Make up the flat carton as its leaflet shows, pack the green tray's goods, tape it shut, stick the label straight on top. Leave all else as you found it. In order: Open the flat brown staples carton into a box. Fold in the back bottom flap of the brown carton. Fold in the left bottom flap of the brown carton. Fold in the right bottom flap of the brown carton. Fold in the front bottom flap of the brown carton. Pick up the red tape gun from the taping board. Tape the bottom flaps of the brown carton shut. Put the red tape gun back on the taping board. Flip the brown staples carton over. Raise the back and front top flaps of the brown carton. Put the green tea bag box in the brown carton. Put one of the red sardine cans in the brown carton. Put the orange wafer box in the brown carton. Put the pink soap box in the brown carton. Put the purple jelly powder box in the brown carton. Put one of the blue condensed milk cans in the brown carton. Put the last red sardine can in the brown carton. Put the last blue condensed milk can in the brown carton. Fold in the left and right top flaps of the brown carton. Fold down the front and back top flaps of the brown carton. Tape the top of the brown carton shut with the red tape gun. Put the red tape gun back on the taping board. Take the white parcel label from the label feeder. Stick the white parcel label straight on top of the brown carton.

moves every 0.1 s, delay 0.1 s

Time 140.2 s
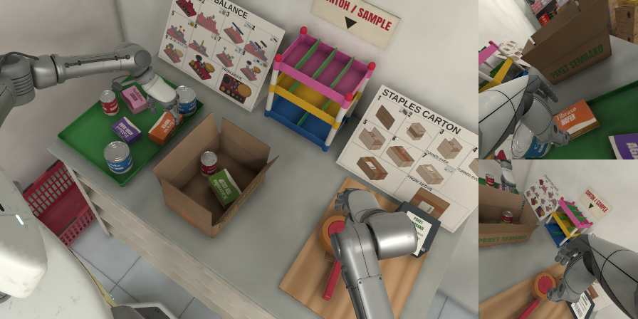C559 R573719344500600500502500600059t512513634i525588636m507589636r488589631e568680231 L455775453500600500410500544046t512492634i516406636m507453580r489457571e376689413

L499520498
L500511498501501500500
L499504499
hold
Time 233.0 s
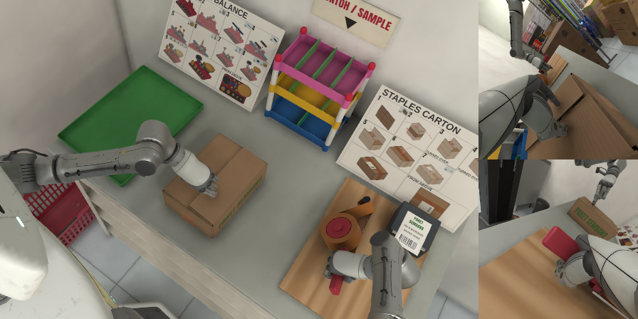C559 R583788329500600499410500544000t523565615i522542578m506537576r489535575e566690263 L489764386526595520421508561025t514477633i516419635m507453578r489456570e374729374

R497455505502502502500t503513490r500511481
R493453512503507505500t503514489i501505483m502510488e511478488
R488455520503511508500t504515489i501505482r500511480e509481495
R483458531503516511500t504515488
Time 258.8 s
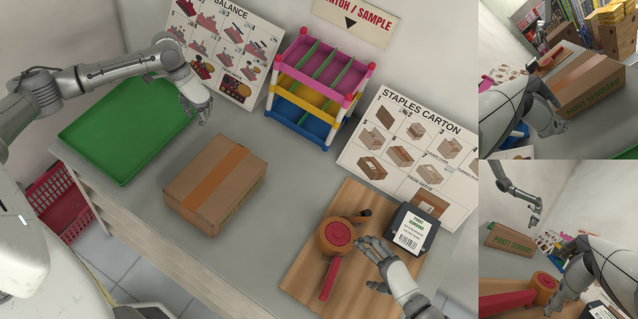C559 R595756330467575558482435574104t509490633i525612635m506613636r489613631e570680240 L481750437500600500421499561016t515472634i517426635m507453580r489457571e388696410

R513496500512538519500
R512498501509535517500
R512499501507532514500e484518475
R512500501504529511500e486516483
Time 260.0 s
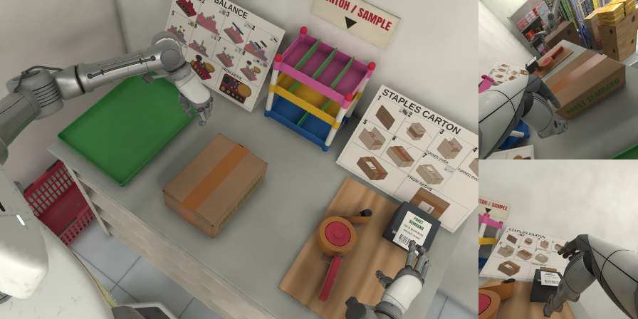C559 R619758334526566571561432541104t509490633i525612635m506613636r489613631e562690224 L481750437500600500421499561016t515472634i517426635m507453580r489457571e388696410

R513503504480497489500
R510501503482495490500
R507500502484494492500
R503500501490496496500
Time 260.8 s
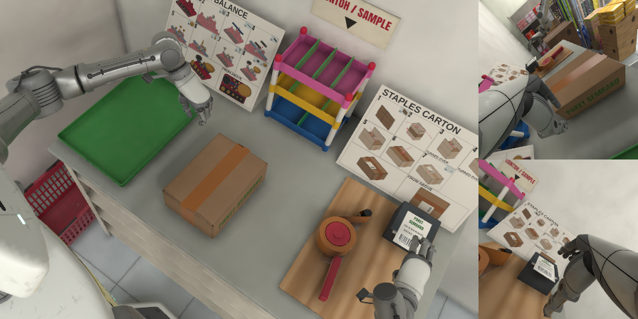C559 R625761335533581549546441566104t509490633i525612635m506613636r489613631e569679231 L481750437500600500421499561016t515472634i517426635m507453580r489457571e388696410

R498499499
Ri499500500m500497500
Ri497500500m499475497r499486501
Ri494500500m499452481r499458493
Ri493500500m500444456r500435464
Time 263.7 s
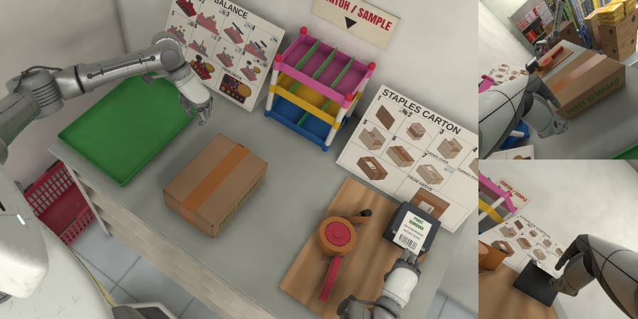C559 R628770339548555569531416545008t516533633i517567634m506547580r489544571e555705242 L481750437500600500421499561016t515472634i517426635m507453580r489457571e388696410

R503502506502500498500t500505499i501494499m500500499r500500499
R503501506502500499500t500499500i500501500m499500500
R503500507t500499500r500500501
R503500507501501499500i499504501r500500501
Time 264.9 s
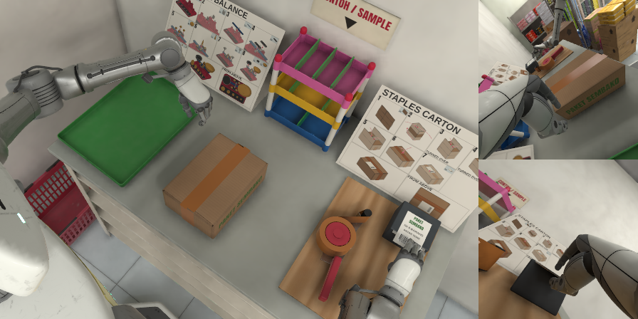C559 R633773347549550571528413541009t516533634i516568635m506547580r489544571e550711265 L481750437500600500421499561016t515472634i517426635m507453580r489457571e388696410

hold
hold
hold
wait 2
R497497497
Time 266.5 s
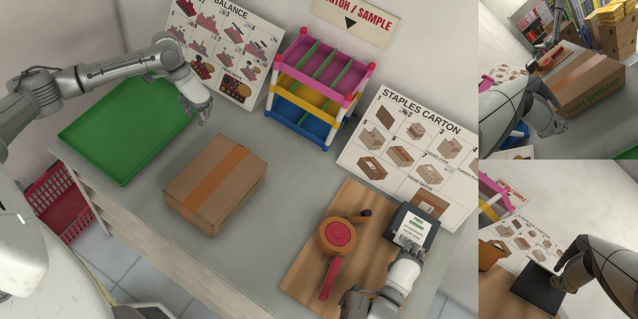C559 R633772347550550571528413541001t516537634i518561636m506547580r489544571e550711263 L481750437500600500421499561016t515472634i517426635m507453580r489457571e388696410

Rt500503501i500495500
Rt501504500
Ri500498500
Rt501507497i502492497m500500499r500500499
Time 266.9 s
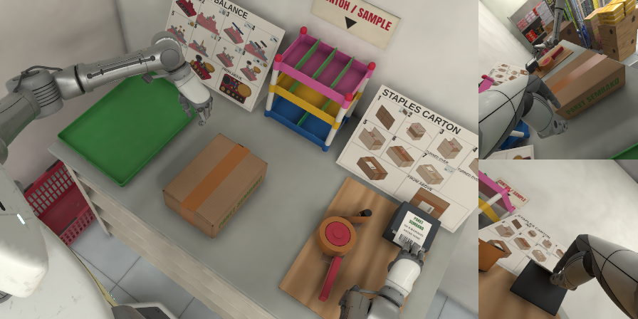C559 R633773347550550571528413541000t517540635i518557636m506547580r489544571e550711263 L481750437500600500421499561016t515472634i517426635m507453580r489457571e388696410

Rt501514495i503485494m501500497r500500497
Rt502521492i504479491m501500496
Rt502521492i503482492r500500497
Rt502521492m500500497r500500497
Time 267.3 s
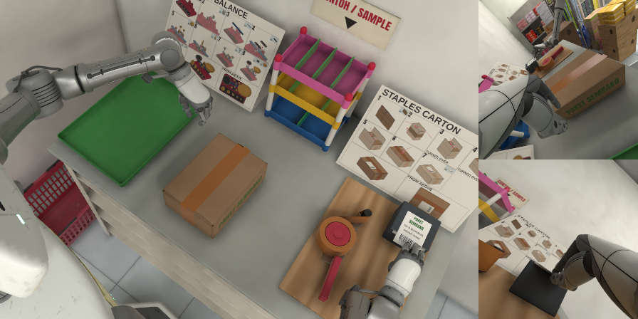C559 R633772347550550571528413541000t517540634i519554635m507547577r489544569e550711263 L481750437500600500421499561016t515472634i517426635m507453580r489457571e388696410

Rt502519492i504481491m500500497r500500497
Rt502518493m500500497r500500497
Rt502518493m500500497r500501497
R498499499t501517493m500500497r500501497
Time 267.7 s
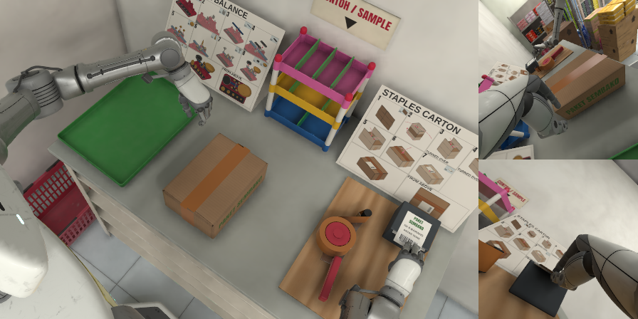C559 R633772347550550571528413541000t517543634i518556636m507547574r489544565e550711263 L481750437500600500421499561016t515472634i517426635m507453580r489457571e388696410

R499495500t501517493m500500497r500501497
R499489501t501517493m500500497
R501483503t501517494i504480491m500501497r500501498
R502480505t501516494
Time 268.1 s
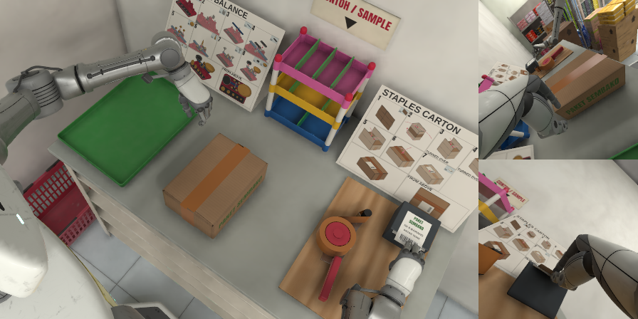C559 R634770347550550571528413541000t517544633i518555635m507547570r489545562e552709260 L481750437500600500421499561016t515472634i517426635m507453580r489457571e388696410

R503477507t501516494r500502499
R505475510t501515494
R507472513t501515494i504480491e512486502
R508470514t501515494
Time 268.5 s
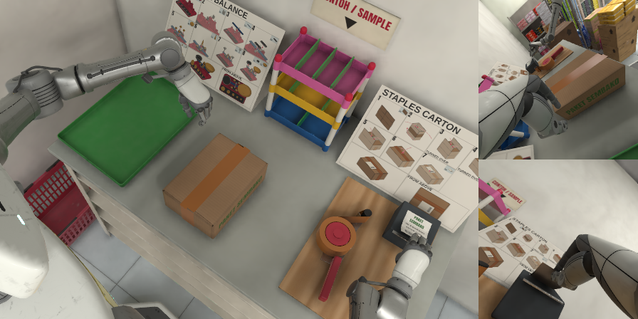C559 R636762351550550571528413541000t518544633i518555635m507548568r489547560e556705255 L481750437500600500421499561016t515472634i517426635m507453580r489457571e388696410

R504467512t501515494
R500463510t501515494 L499499499
R486465509t501515494
R469471510t500515494e505492479
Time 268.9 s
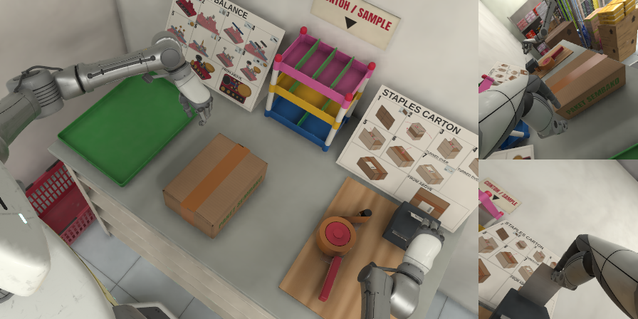C559 R638748356550550571528414541000t518544633i518555635m507548568r489547560e561699251 L481750437500600500421499561016t515472634i517426635m507453580r489457571e388696410

R451481511t500515495e501497481
R440489514t500515495e497503487
R435494516500500500500t500515494e495507494
R433495517t500515494e494509500
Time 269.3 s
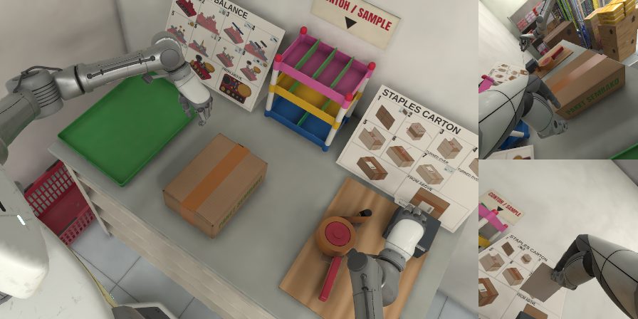C559 R617740363550550571528413541000t518545633i518555635m507548568r489547560e561698240 L480750437500600500421499561016t515472634i517426635m507453580r489457571e388696410

R433496516500501500500t500515494e493511505
R433496516t500515494
R433496516t500514494
R433496516t500514494
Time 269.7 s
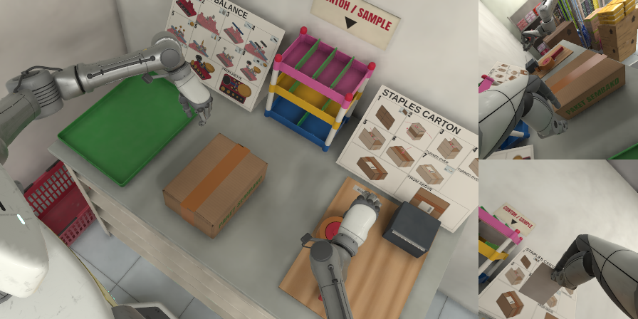C559 R589738371551550570529414541000t518545633i518555635m507548568r489547560e557703243 L481750437500600500421499561016t515472634i517426635m507453580r489457571e388696410

R434497516501500500500t500514494
R434498516t500515495
R435499515500500500500t500515495i504480491
R436500515500501500500t500515495e476523526
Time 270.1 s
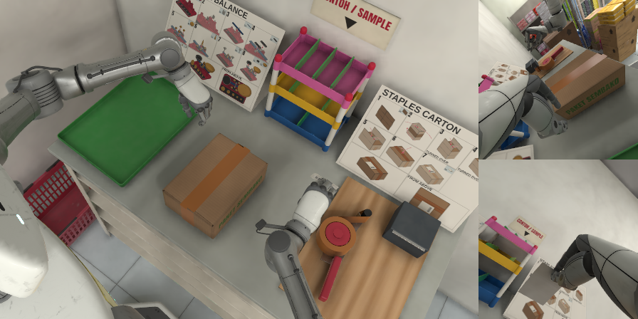C559 R565737378551550570529413540000t518544633i518555635m507548568r489547560e552710248 L480750437500600500421499561016t515472634i517426635m507453580r489457571e388696410

R436501515t500515494e473523528
R436501515t500515494
R436502515t500515494i504479490
R436503514t500514494
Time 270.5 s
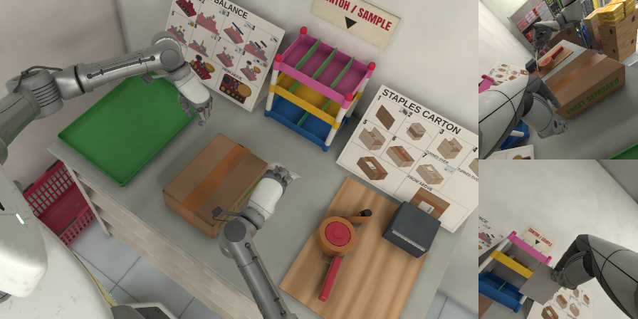C559 R538738386552550569530413540000t518544633i518555635m507548568r489547560e540721259 L480751437500600500421499561016t515472634i517426635m507453580r489457571e388696410

R437503514500501500500t500514494
R437502514t500515494e458516530
R439502514t500515495e460512529
R445502512t500515495e461509526
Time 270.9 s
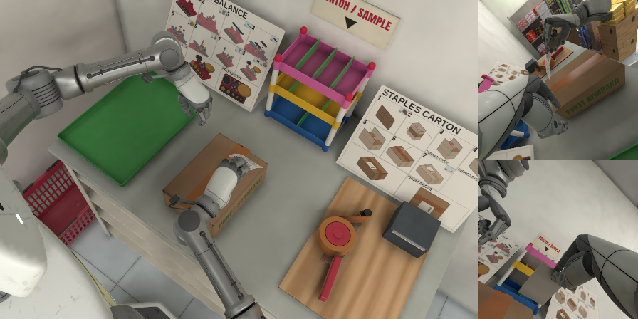C559 R507739394553550569530413540000t518544633i518555635m507548568r489547560e519731274 L480750437500600500421499561016t515472634i517426635m507453580r489457571e388696410

R454502510500500500500t500515495e465506521
R463501507t500515494e471504518
R474500504t500515494e480502513
R484499502t500515494e487501509
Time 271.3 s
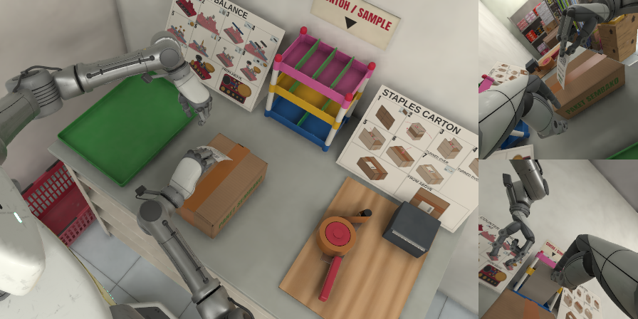C559 R490740399553550568530413540000t518544634i518555635m507548568r489547560e508733281 L480751437500600500421500561016t515472634i517426635m507453580r489457571e388696410

R492500501t500515494e493500505
Rt500515494e498499503
Rt500515494
Rt500515494
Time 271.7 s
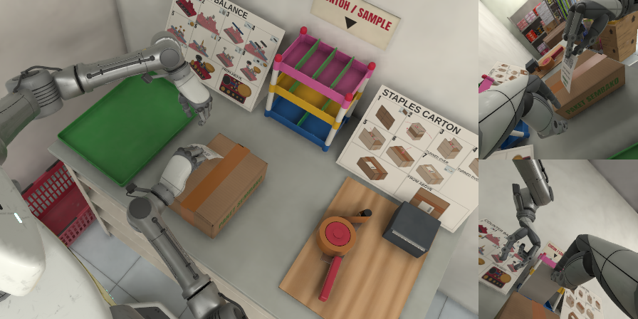C559 R485740400553550568530413540000t518544633i518555635m507548568r489547560e504733283 L480750437500600500421500561016t515472634i517426635m507453580r489457571e388696410

Rt500515494
Rt500515494
Rt500515494
Rt500515494
R501499498t500515494
R502500498t500515494
R502500498t500515495
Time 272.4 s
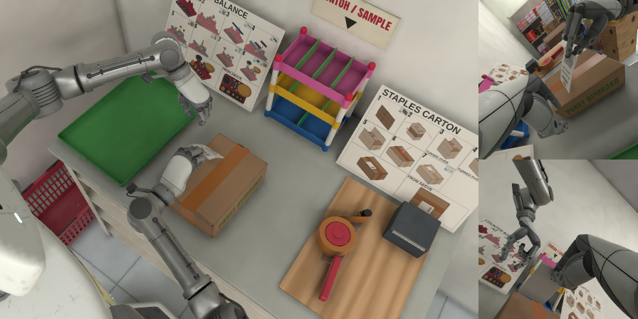C559 R486740400553550568530413540000t518544633i518555635m507548568r489547560e505733282 L480751437500600500421500561016t515472634i517426635m507453580r489457571e388696410

Rt500515495
Rt500515494
Rt500515494
R500500498t500515494
R500503497501501501500t500515494
R500508496501502501500t500515494
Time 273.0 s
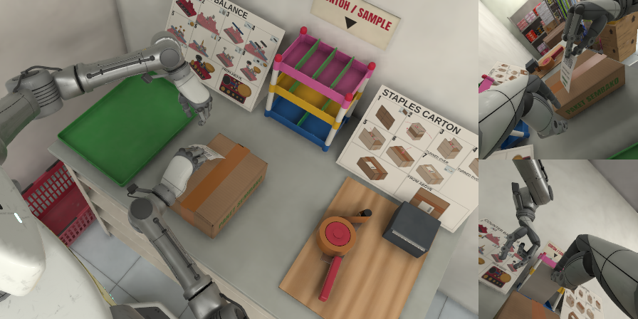C559 R486741400553550568530413540000t518544633i518555635m507548568r489547560e505733282 L480751437500600500421500561016t515472634i517426635m507453580r489457571e388696410

R499513496501503501500t500515494
R499516495501503502500t500515494
R498517493t500515494
R496517492499500502500t500515494
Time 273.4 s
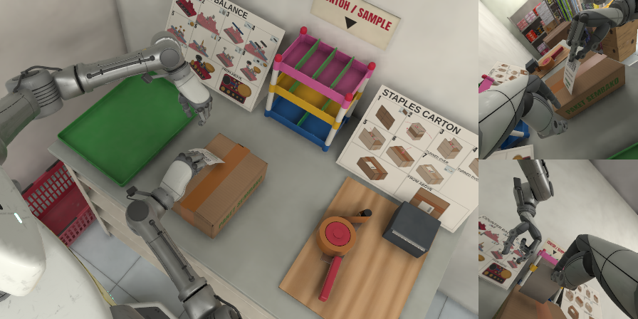C559 R486747399554550567534414537000t518544633i518555635m507548568r489547560e501734281 L480751437500600500421500561016t515472634i517426635m507453580r489457571e388696410

R495518491496500503500t500515494
R495517491494500504500t500515494e497502497
R496514492493500505500t500515494e499501499
R497510494494500505500t500515494
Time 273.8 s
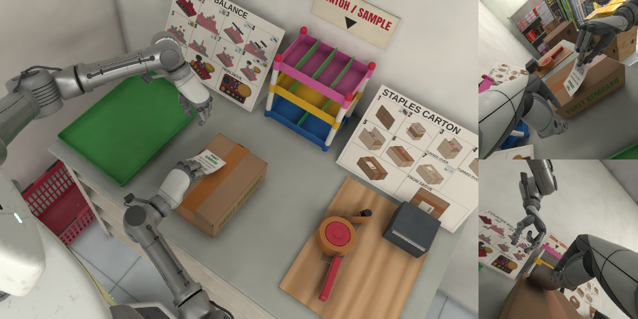C559 R484754396552555565537417541000t518544633i518555635m507548568r489547560e499735279 L480751437500600500421500561016t515472634i517426635m507453580r489457571e388696410

R499505497496500503500t500515495
Rt500515495
Rt500515494
Rt500515494
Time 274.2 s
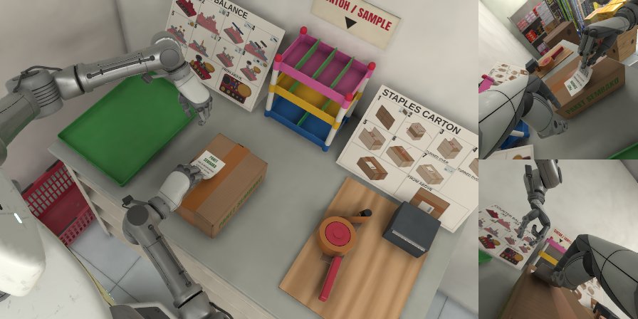C559 R483758395550562561541421546000t518544633i518555635m507548568r489547560e499736278 L480751437500600500421500561016t515472634i517426635m507453580r489457571e388696410

Rt500515494
Rt500514494
Rt500514494 L500499497
R500501499497500503500t500515495 L503501491
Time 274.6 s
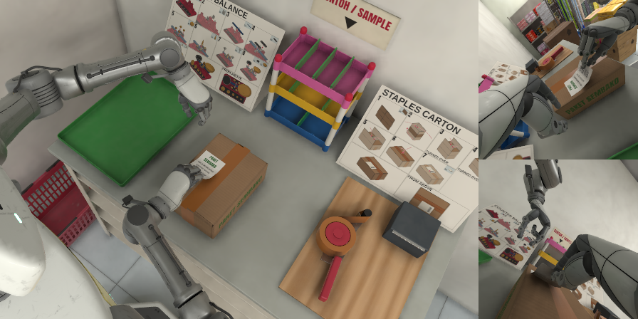C559 R483757395550562561541421546000t518544633i518555635m507548568r489547560e499736278 L480751437500600500421500561016t515472634i517426635m507453580r489457571e388696410

R500504499493500505500t500515495 L507503483
R501506499491500507500t500515495 L513507471500500499500
R501506500491500507500t500515494 L517510461499500499500
R500503499494500504500t500515494 L519512458
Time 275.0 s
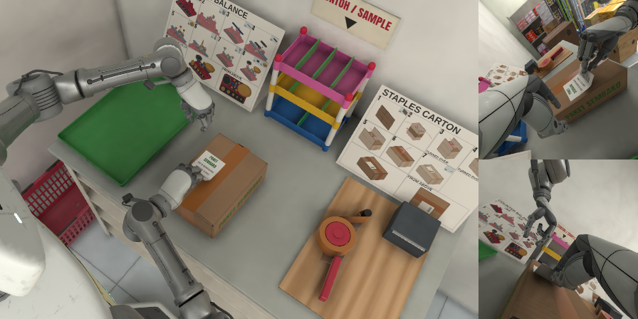C559 R483760395545570556546428552000t517544633i518554635m507548568r489547560e499736278 L483752430500600500421500561016t515472634i517426635m507453580r489457571e388699408

Rt500515494 L519513461
Rt500515494 L518516469500500499500
R500499499500500501500t500515494 L516517479
R501499499498500502500t500515494 L512517487
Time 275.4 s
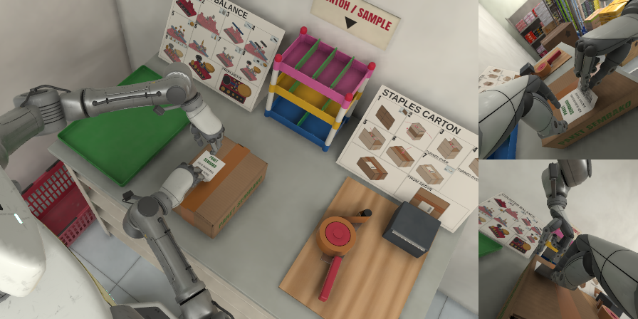C559 R483761395543574552549433556000t517544633i518554635m507548568r489547560e499736279 L491760413501600499421501561016t515472634i517426635m507453580r489457571e392707402

R501499500495500504500t500515494 L507514494
R502498500490500507500t500515494 L503510497
R502497501487500509500t500515494 L500506498
R502497501488500508500t500515494 L500505498
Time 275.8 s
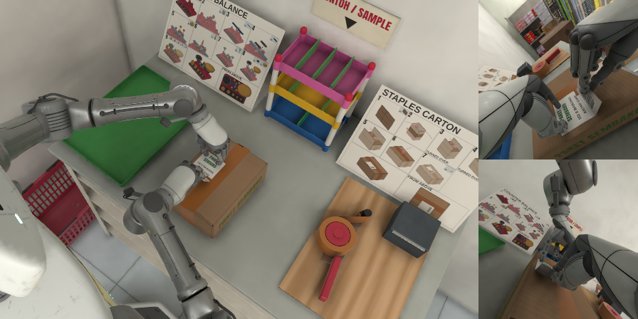C559 R483761395536582544554443562000t517543633i518554635m507548568r489547560e499735281 L494765411501600500421501561017t515473634i517426635m507453580r489457571e394708400

R501497500491500507500t500515494
Rt500515494
Rt500516494 Lt500496499i500504499m500500499r500499499
Rt500516494 Lt501491498i501508498m500500496r500500497
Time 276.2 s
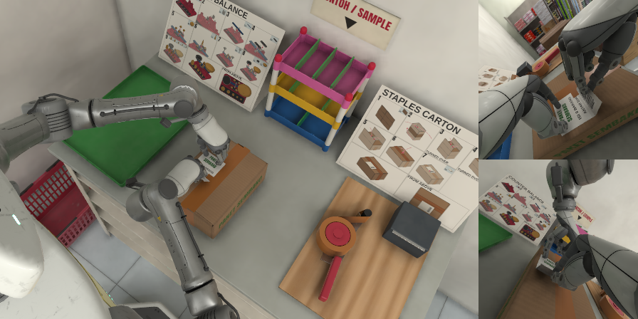C559 R483761395529589535558454567000t517543633i518554635m507548568r489547560e500734283 L494765411501600500421501561017t515473634i517426635m507453580r489457571e394708400

Rt500516494 Lt501487497i501511497r500500497
Rt500513496i503483493 L500504498t501486497i501510497m500500497r500500497
Rt500505499i501494498 Lt500503501i499492502m499500502r500500503
Rt500500499i501500500 Lt498509502m499501504
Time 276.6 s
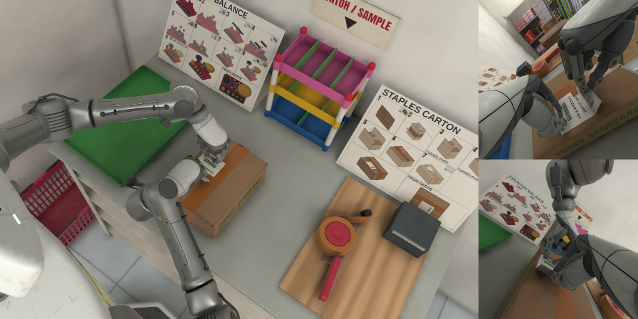C559 R483761395529589535558454567000t517543634i518554635m507548568r489547560e500734283 L494765412501600500421500561002t516464632i518438632m507453576r489457568e394708400

R500498498t500499500i500501500 Lt498511503r500500503
R500498498 Lt498511503i499493502m500500501
Rt500499500i500501500 Lt498512503i499493502
Rt500498500i500502500 Lt498513503i499493502
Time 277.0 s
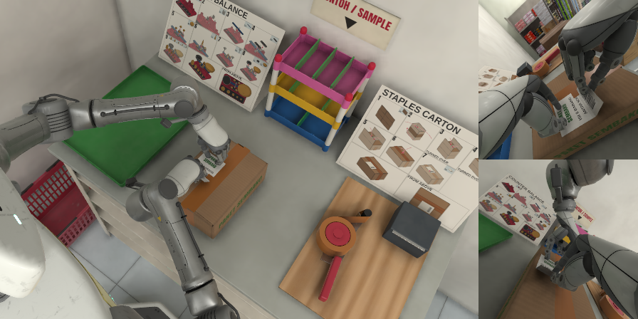C559 R483761395529589535558454567000t517541634i518556635m507548568r489547560e500734283 L494765411501600500421501561009t516467633i517430635m506453580r489457571e394709400

Rt499493500i499508500m500500502r500499503 Lt498513502i499494501
Rt498488499i498513500m500499503r500499505 Lt498513502
Rt497485499i498513500m500499508r500499506 Li499496500
Rt498486499m500499504r500499506 Lt498513501
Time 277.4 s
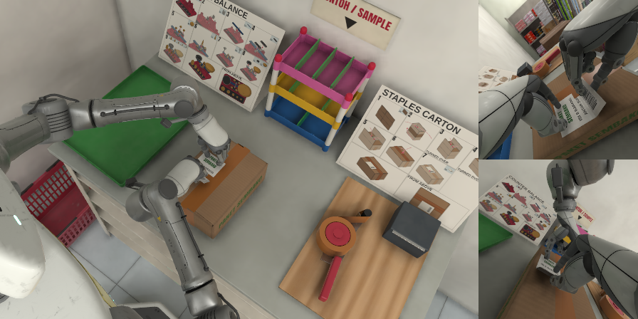C559 R483761395529589535558454567004t516535634i517563635m507548570r489546563e499734283 L494765411501600500421501561014t515469634i516425636m507453580r489457571e394709400

Rt498488500m500498505r500498505 Lt498514501i499498500
Rm500499504r500498504 Lt498514501i499499500
R498497495 Lt498513502i499500500
R498497494m499500502
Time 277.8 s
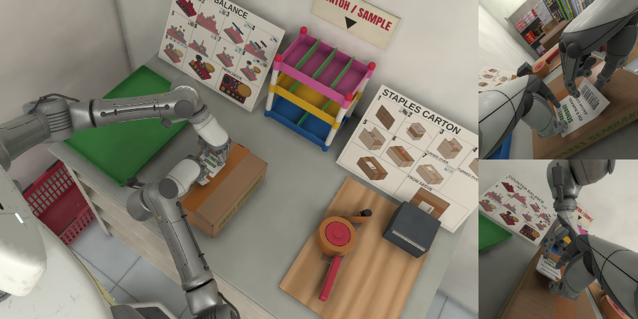C559 R483761396530589535558454567017t515526633i516571635m507546577r489544570e499734283 L495765411501600499421501561017t515472634i516424636m507453580r489457571e394709400

R498496494m499501502r500500501
R497496495t500499501 Li500502500
R497498496t501507501
R497499496t501508501
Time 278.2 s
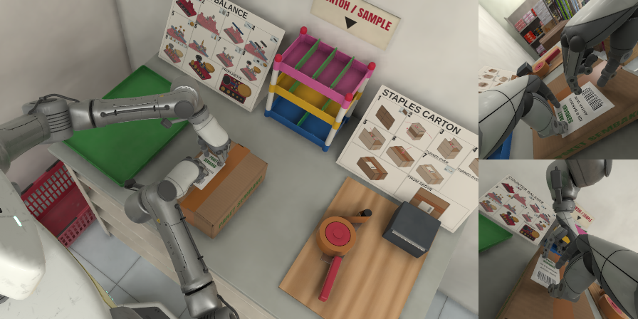C559 R482760394529589535558454567022t514521634i516572635m507546579r489544571e499734282 L495765411501600500421501561019t514474635i516424636m507453580r489457571e394708400

R496497492501500499500t501506500
R495495487503499498500m500500501 Lt498509501i500501500
R496492481507498494500
R499489477511498490500t500501500
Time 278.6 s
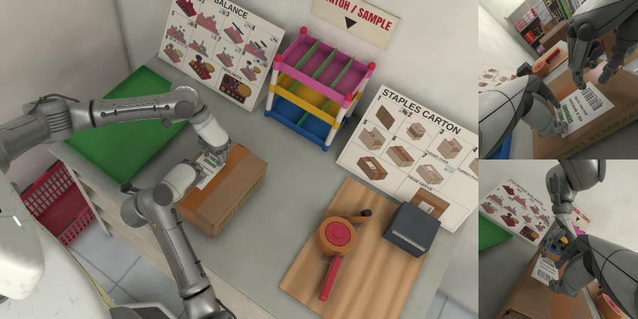C559 R480759391530588537557452567014t515529634i516572635m507547580r489544571e499735279 L495765411501600500421501561018t515474635i516425636m507453580r489457571e394708400

R505487474512498490500 L497505500t498509501
R514487471512498491500e524501471 L496505499
R527486468510499492500 L493505494t498508501
R538486466509499493500 L489504488t499508500
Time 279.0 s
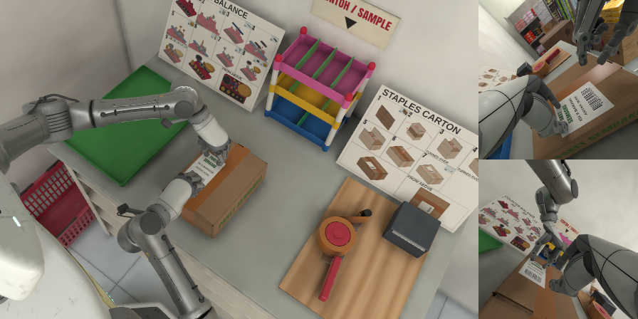C559 R484752379541574553546433558013t515530634i516572635m507546580r489544571e509737264 L494765411501600500421501561018t514474635i516425636m507453580r489457571e393709400

R544485465508500494500 L485504481t499506500
R547485464507500495500 L483504478
R547485464507500495500 L482504477t500499500
R546486465506501495500e537479461 L482504477t500497500
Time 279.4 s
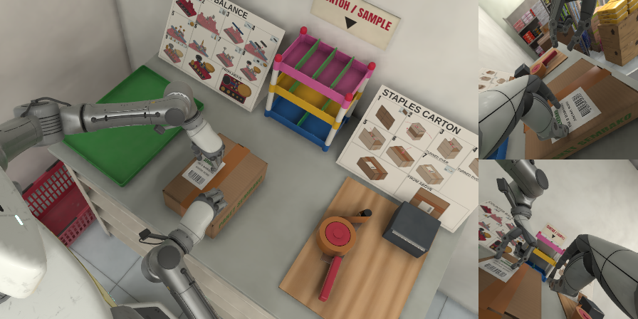C559 R500747366546566560540425552013t515530634i516572635m507546580r489544571e520733250 L489765405501600501421500561025t513481635i516426636m507453580r489457571e388710399

R538488472505501496500 L484504479t501495500
R528491480504501497500 L486504482t501494500
R516495489 L490504488t501494499i501501499
R505498496501500499500 Lt501494499
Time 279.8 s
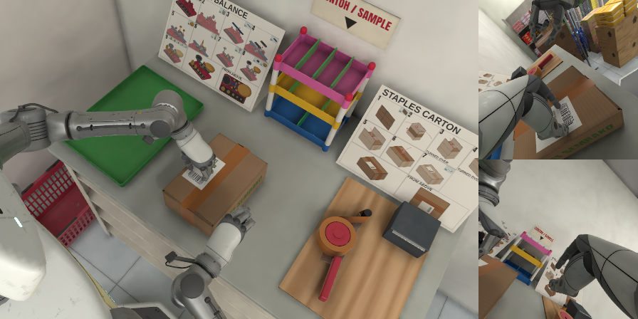C559 R516741353550559564536419546013t515530634i516572635m507546580r489544571e532725235 L483765397501600501421500561022t514478635i516426636m507453580r489457571e380713396

L497504497t501494499
Lt501494500
Lt501494500i499500501
Lt501493500
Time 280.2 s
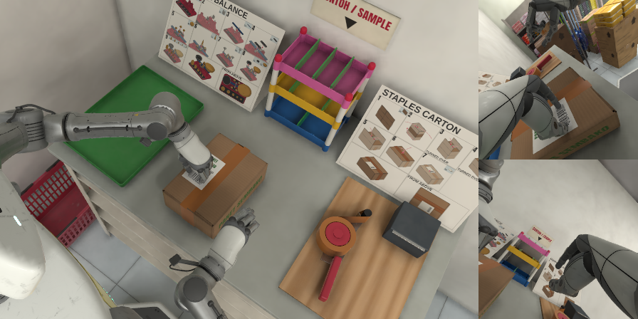C559 R517741353550558565535418546013t515530634i516572635m507546580r489544571e533724234 L482765396501600501421500561019t514475634i517427635m507453580r489457571e379713396

hold
L498500497t501493499
L498495498t501493499
L497485502i500500499
L495476506t500502500
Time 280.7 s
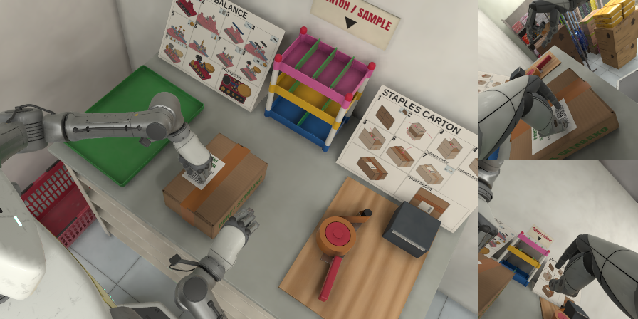C559 R517741353550558565535418546013t515530634i516572635m507546580r489544571e533725234 L482763396501600500421501561012t515468634i516426636m507453580r489457571e378712396

L488473515t499504500
L481473525
L476474534
L474475537
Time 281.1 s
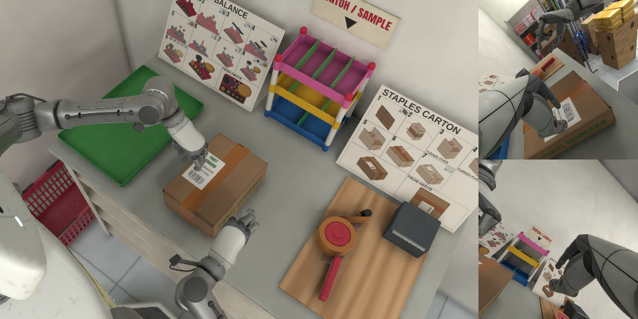C559 R517741352550558565535418546013t515530634i516572635m507546580r489544571e533724234 L478754402501600500421501561015t515471634i516427635m507453580r489457571e374707400

L474476536
L476477534
L481482526
L487487517
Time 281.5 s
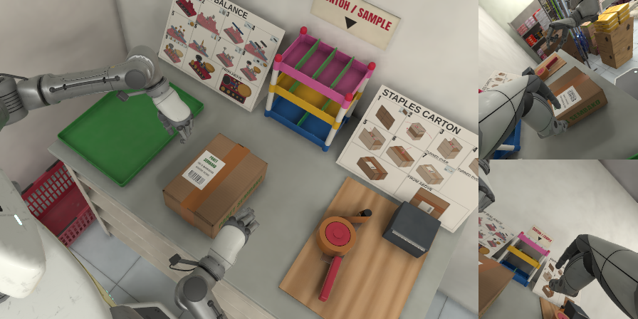C559 R517741353550558565535418546013t515530634i516572635m507546580r489544571e533724234 L467744419501600499421501561016t515472634i516427635m507453580r489457571e368697406

L494493508
hold
hold
hold
